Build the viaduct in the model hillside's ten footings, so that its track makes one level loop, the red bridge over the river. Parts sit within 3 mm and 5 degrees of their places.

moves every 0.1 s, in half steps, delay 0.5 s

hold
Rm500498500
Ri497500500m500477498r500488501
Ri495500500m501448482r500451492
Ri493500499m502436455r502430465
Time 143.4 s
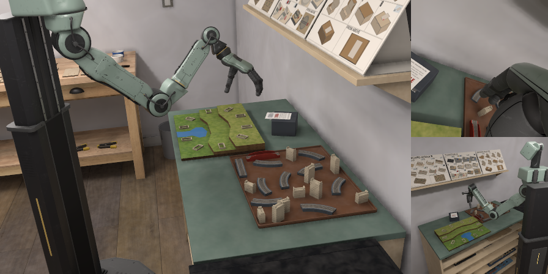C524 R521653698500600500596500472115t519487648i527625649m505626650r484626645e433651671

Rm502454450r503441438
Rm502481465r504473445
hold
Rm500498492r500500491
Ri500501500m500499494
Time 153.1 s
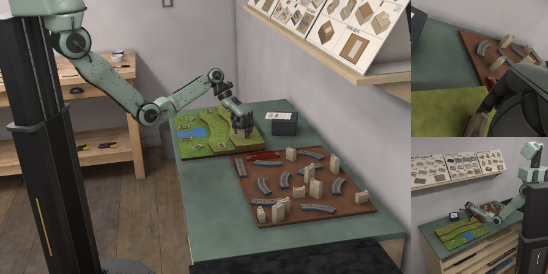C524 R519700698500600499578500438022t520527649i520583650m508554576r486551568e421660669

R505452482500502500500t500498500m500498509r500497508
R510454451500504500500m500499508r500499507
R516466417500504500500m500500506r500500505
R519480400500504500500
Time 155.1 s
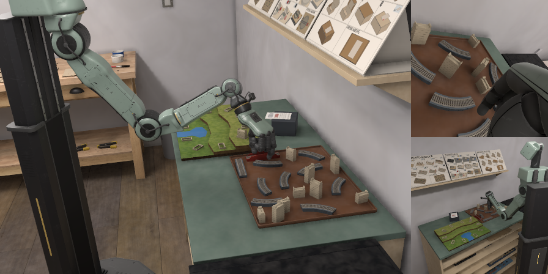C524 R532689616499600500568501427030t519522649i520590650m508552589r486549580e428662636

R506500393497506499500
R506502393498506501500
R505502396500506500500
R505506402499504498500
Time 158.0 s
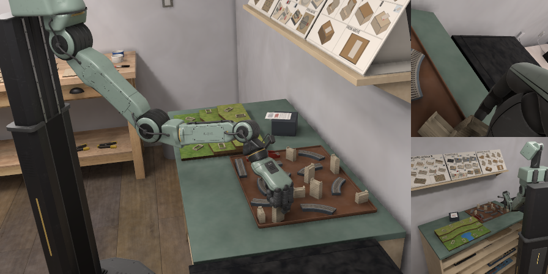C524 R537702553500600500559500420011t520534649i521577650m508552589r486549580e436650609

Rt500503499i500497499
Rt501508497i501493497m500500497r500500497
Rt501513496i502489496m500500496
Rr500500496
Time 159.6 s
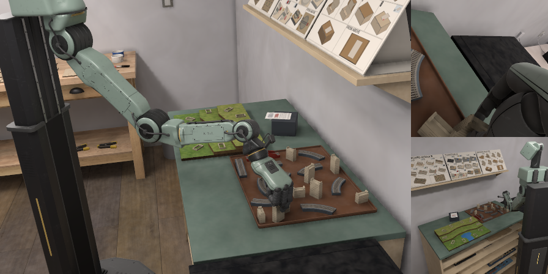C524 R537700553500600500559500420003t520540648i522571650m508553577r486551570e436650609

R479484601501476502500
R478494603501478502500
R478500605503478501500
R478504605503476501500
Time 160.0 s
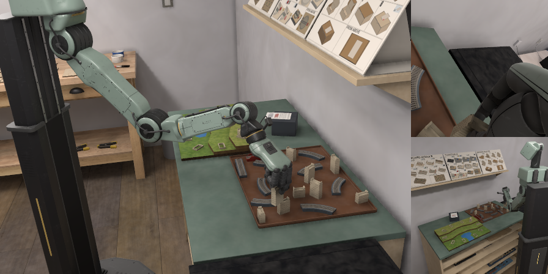C524 R536685560500600499564499423003t520540648i522571650m508554576r486551568e436651611

R476504604501476502500
R474504605501478502500
R473504603503478501500
R473506603503476501500
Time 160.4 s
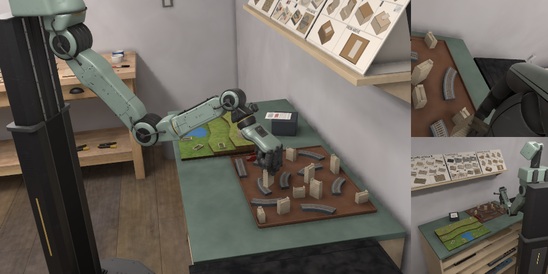C524 R531682583501600499576499435003t520540648i522571650m508554576r486551568e429660621

R473506603502476499500
R473504603500478500500
R472504603501478502500
R471504601503478501500
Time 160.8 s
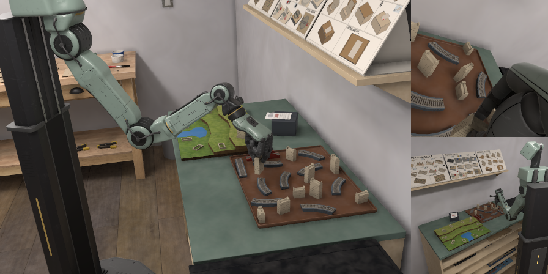C524 R525683605501600499586499449003t520540648i522571650m508554576r486551568e421666629

R471504601503476501500
R469504602501476502500
R468502600501478502500
R466504599502478499500
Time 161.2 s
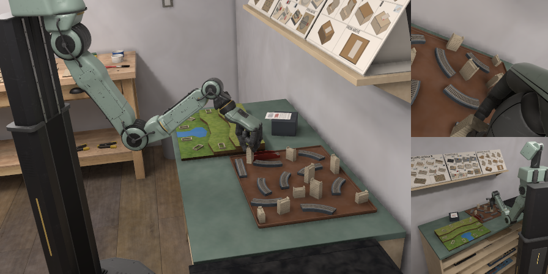C524 R519684628501600498594498465003t520540648i522571650m508554576r486551568e414670637

R466504599502478499500
R466502599503478501500
R466502599503478501500
R466502599500478500500
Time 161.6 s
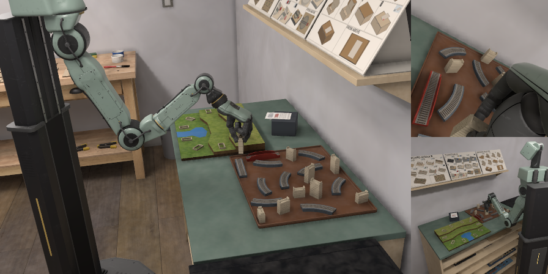C524 R512684651501600498598499482003t520540648i522571650m508554576r486551568e408672643

R464504599500478500500
R463504597503478501500
R461502596503476501500
R461502596502476499500
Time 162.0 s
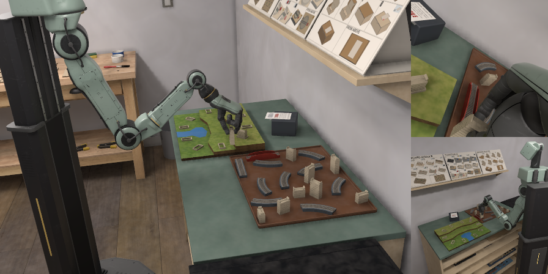C524 R504685673502600499600498499003t520540648i522571650m508554576r486551568e404674648

R461502596502478499500
R461504596501478502500
R461502596501478502500
R458502595502478499500
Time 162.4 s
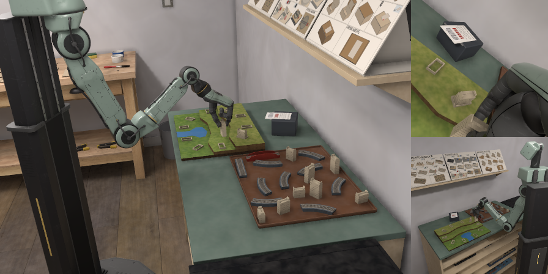C524 R496686695502600499599498516003t520540648i522571650m508554576r486551568e401674653

R458502595502476499500
R456502595502476499500
R456502593502478499500
R456502593503478501500
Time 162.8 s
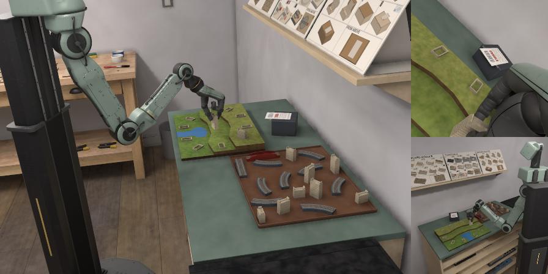C524 R487686716502600499594499533003t520540648i522571650m508554576r486551568e399673659

R456502593503476501500
R456502593502476499500
R454504594502478499500
R453508592502478499500
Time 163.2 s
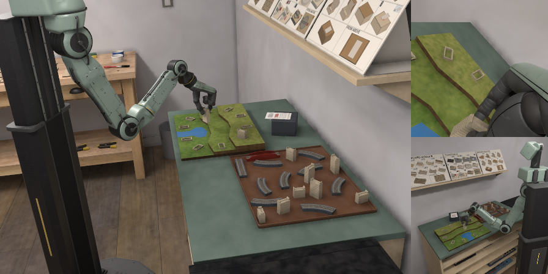C524 R477687738503600499587498549003t520540648i522571650m508554576r486551568e398672666

R457516583502478499500
R463522570503482501500
R478534545503488501500
R491538519502494499500
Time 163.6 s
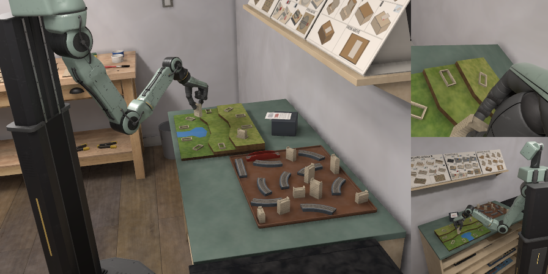C524 R467688759503600500577498564003t520540648i522571650m508554576r486551568e398669675

R497526505t503511497i501489497r500501499
R500508500
hold
hold
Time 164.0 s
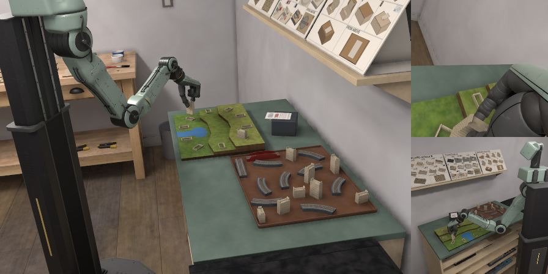C524 R459693774503600500568498573003t520540648i522571650m508554576r486551568e397666681

R501504497502492499500
R501508497502484499500
R499510498502488499500
R500510500
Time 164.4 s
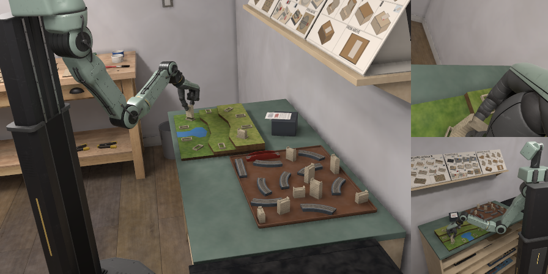C524 R459696775503600501567497574004t521540648i521572650m508554576r486552567e397667680

R500512500
R500512500
R500508500
Rt501511497i502489496
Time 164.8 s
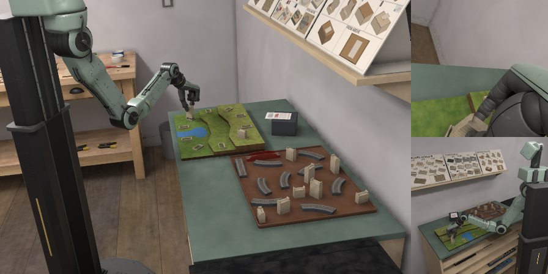C524 R459698775503600502561496579004t521540648i521572650m508554576r486552567e397667678

hold
hold
R500502500t500506499i501494499
Rt501500500i500500501
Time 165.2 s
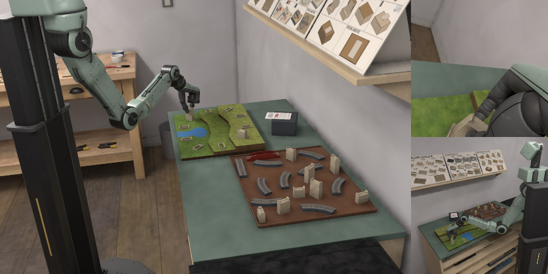C524 R459700775503600502561496579004t521540648i521571650m508554576r486552567e397668678

Rt500499500i500501500
hold
Rt500499500i500501499
R500498500t500499500
R499494498t500495500i499505500m500500501r500500501
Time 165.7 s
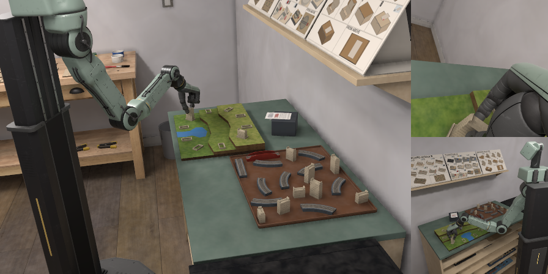C524 R459700775503600502561496579005t521539649i521573651m508554576r486552567e397668678

R501486497t500494500i499506500m500500502r500498505
R505468496t499496500m500499508r500499506
R512452490m500499506r500499506
R532456469500502500500m500497506r500499506
R555466447500506500500m500498505r500498505
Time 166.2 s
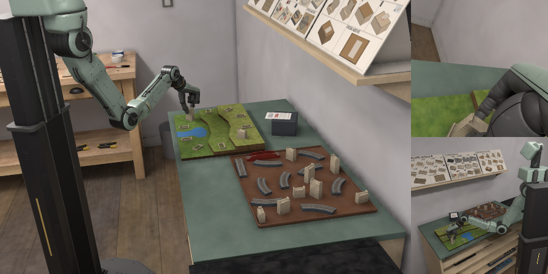C524 R459700775503600502561496579007t521537649i521574650m508554576r486552567e397668678

R568478435500506500500r500498505
R573488431502506499500
R572494429501506497500m500501502
R572498427499506498500
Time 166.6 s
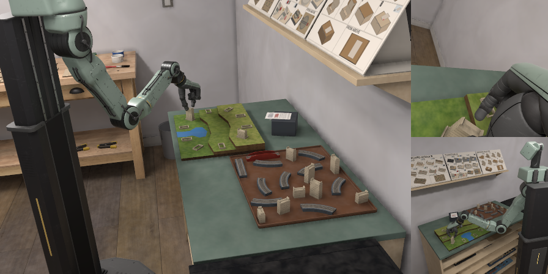C524 R461693773503600503561496579015t520532649i520580650m508552583r486551574e399667678

R572500427500506500500
R572500427502506499500m499501501
R572500427501506497500m499501501
R569500426501506497500
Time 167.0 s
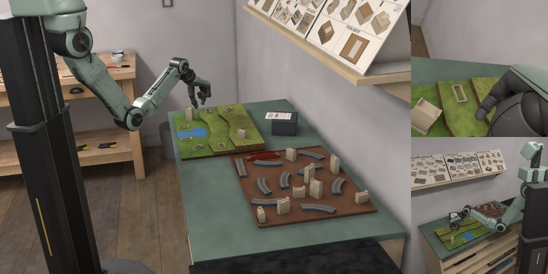C524 R476688759504600504565494576014t520532649i520580650m508550587r486548580e404667672

R569498426501506497500m500501501
R569498426501506497500
R569498426500506500500
R568500424500506500500
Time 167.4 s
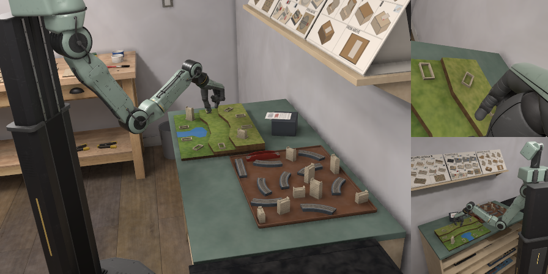C524 R492688742505600505568493573014t520532649i521580650m508551588r486548580e410667666

R567500425501506497500
R567500425501508497500
R566498423501508497500
R566498423501506497500
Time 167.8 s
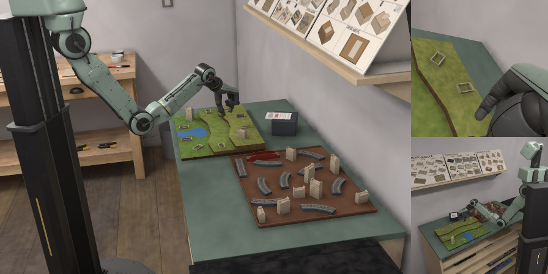C524 R508688726506600505571492570015t520532649i521580650m508552589r486548580e417665661

R565500421501506497500
R565500421501506497500
R563498421499506498500
R563498421499506498500
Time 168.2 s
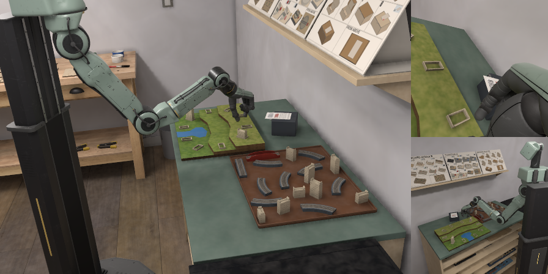C524 R523688709507600506575491566015t520532649i521580650m508552589r486548580e424662655

R563500421501506497500
R561500420501506497500
R561502420501506497500
R559508421501506497500
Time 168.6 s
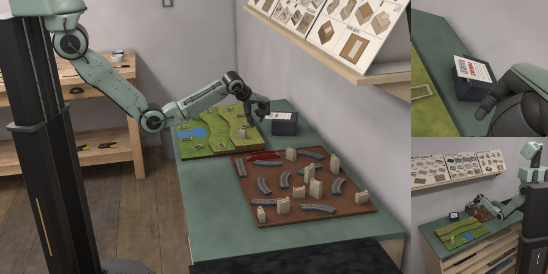C524 R538688691508599507577489563015t520532649i521580650m508552589r486548580e433657648

R554514426501506497500
R545522438499506498500
R531532459499504498500
R516534478
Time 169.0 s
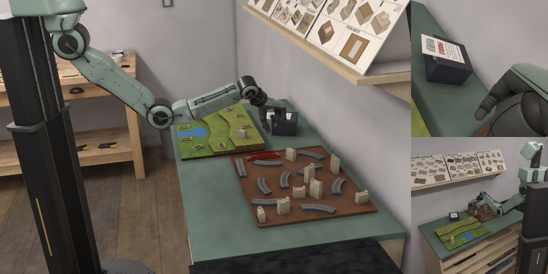C524 R552688674509599507580488559015t520532649i521580650m508552589r486548580e443649641

R506522492
R500508500
R499500503499502498500
hold
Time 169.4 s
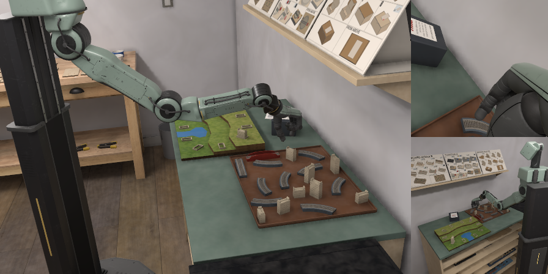C524 R564692658510599508582487556015t520532649i521580650m508552589r486548580e451640635

hold
R500530500
R501556502500498500500
R501548502
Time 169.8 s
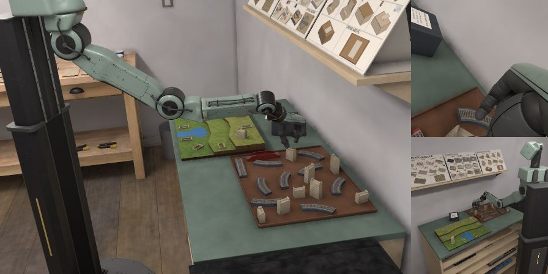C524 R565696657511599508582487555015t520532649i521580650m508552589r486548580e451640634

R500524500
R499510498
hold
hold
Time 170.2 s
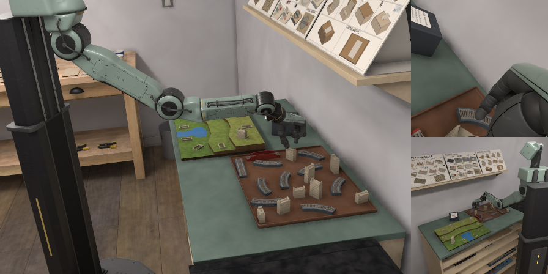C524 R565701657511599508582487555015t520532649i521580650m508552589r486548580e452639634

hold
Rt500502500
Rt500505500i500496500
hold
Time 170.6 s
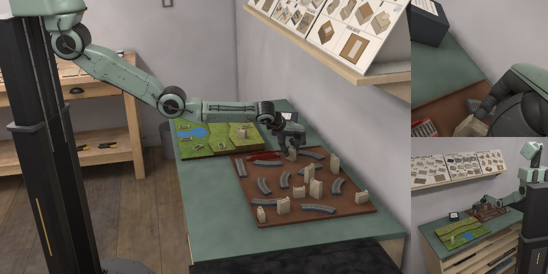C524 R565706657511599508582486556015t520532649i521580650m508552589r486548580e452638634

Rt499505500i500496500
Rt499504500i500496500
Rt500504500i501496500
Rt500504500i500496500
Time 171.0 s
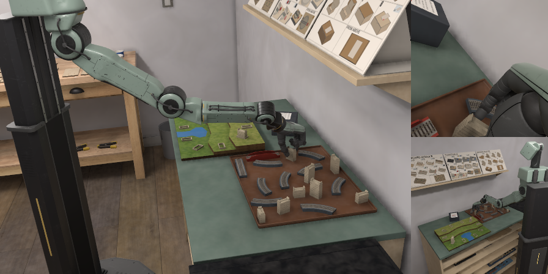C524 R565706657511599508582486556014t520533649i521580650m508552589r486548580e452638634

Rt500502499i500498499
Rt501506498i501494498m500500498r500500498
Rt501511497i502490497m500500496r500500496
Rt502513496i502489497
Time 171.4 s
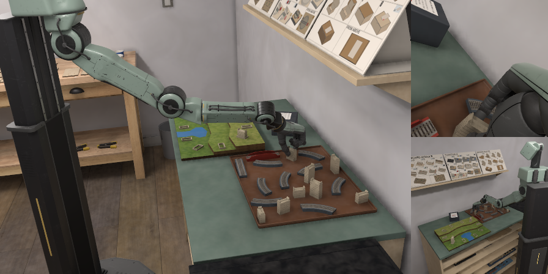C524 R565706657511599508582486556005t519539649i521575650m508552589r486548580e452638634

Rm500500496r500500496
Rt501512496i501488496m500500496r500500497
Rm500500496r500500497
Rm500500496r500501497
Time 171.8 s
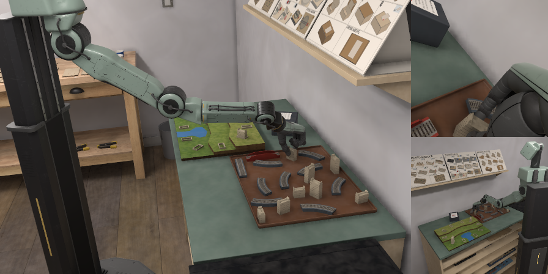C524 R565706657511599508582486556003t519540648i521573650m508553588r486548578e452638634

R500496500
R499474503i502489497m500500496r500501497
R495452510500502500500
R486446528500504500500m500500497r500501497
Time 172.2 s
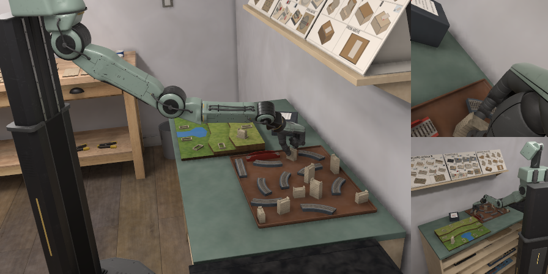C524 R565706657511599508582486556002t519541648i521573650m508553583r486548573e452638634

R476450543500504500500m500501498
R467458561500506500500
R459472578501508502500m500501499r500502499
R454484588501510502500
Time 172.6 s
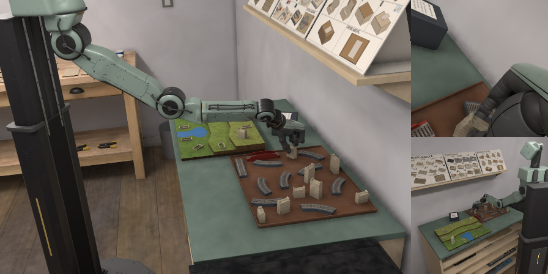C524 R565700658511599508582486555003t519541648i521573650m508553578r486550570e450641635

R451492591500510500500
R448496590498510501500
R450498589499510503500
R450498589501508502500
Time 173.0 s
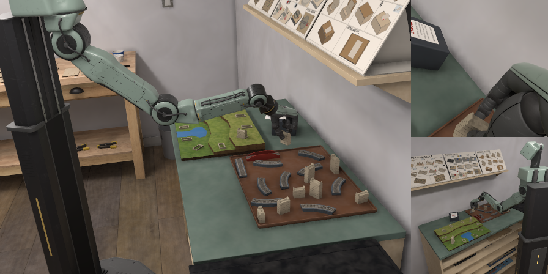C524 R558691671512599507585486551003t519541648i522573650m508554576r486551568e443650642

R448500588501508502500
R448500588500510500500
R448500588500510500500
R448498588500510500500
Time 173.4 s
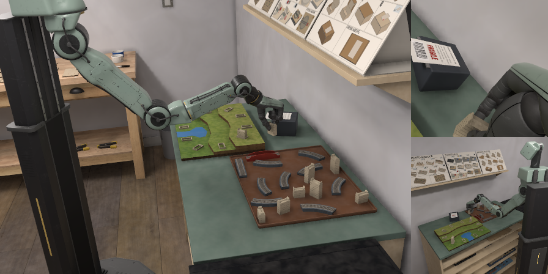C524 R547690691512599506589486544003t519541648i522573650m508554576r486552567e433657651

R447498586499508503500
R445498586499508503500
R446498588500510500500
R445500586500510500500
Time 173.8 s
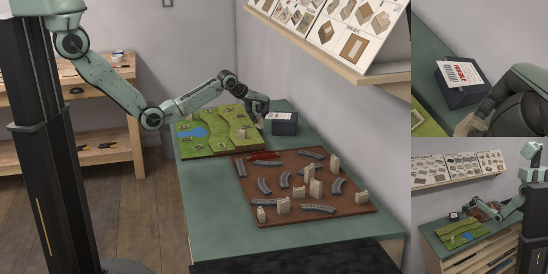C524 R535690710513599505592486537003t519541648i522573650m508554576r486552567e425661660

R445498584500508500500
R445496584500508500500t502511497
R443498585501510502500
R443498585501510502500
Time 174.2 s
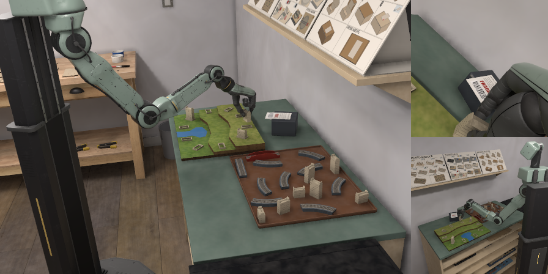C524 R523689730512599504595487530003t519541648i522573650m508554576r486552567e419661669

R442498583498510501500
R442498583500510500500
R442500581500510500500
R442500581500508500500
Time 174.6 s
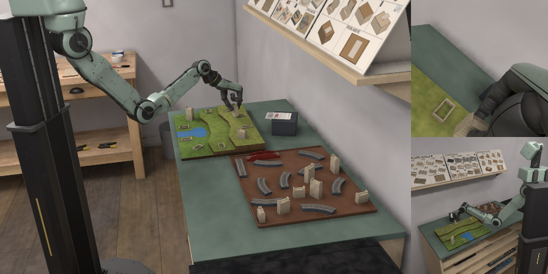C524 R510689749512599503597487523003t519541648i522573650m508554576r486552567e414660679

R440504582500508500500
R444512576500508500500
R450518568500508500500
R463526549501506502500
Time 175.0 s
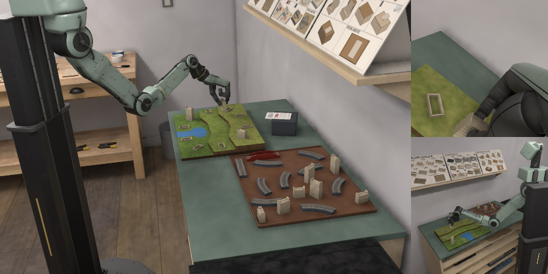C524 R497689767512599502598487515003t520541648i522573650m508554576r486552567e410655691

R478534530501504502500
R489528512
hold
R500502500
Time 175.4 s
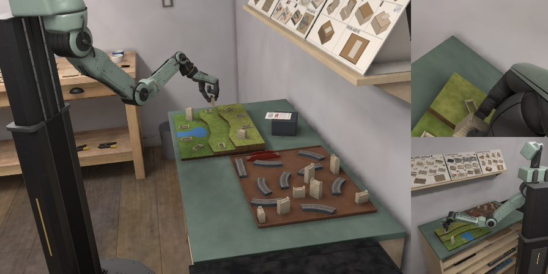C524 R485691784513599500599487508003t520541648i522573650m508554576r486552567e406648702

hold
hold
R499504498
R501514497
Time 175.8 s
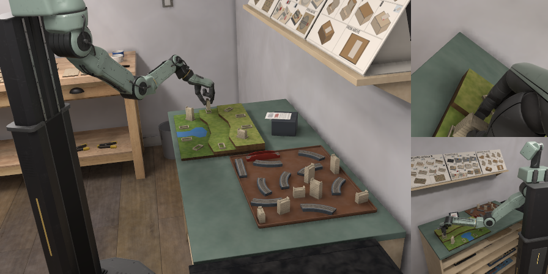C524 R481697788512599500599488506003t520541648i522573650m508554576r486552567e405645706

R501518497
R501516497501500497500
R500510500
R500504500
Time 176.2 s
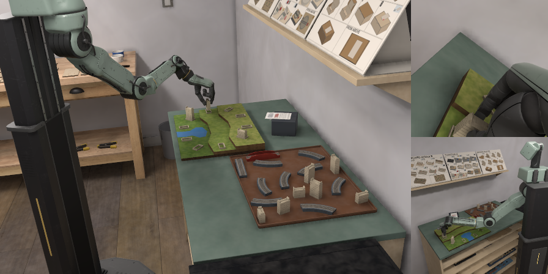C524 R481697788512599500599488506003t520541648i522573650m508554576r486552567e405645705

hold
hold
Rt502508498i501492498
R500504500t500502499i500498499
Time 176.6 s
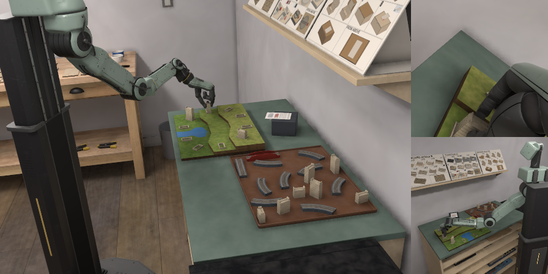C524 R482700788513599501599487506003t520541648i522573650m508554576r486552567e405646705

Rt500499500i500501500
hold
Rt500499500i500501500
R502498499i500501500
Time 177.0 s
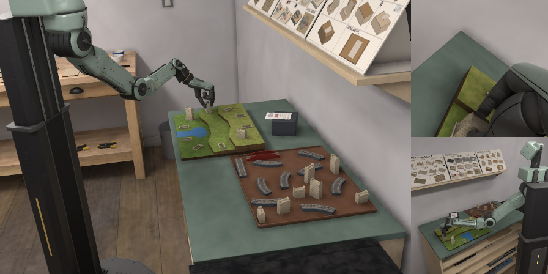C524 R482700788513599501599487506003t520541648i522573650m508554576r486552567e405646705

R500492500t500497500i499503500
R499486498t500492500i499507500m500500502r500498504
R498474486500502500500t500489500i498510500m500498508r500499506
R497464470501504502500t500488500i499511500m500499505r500499506
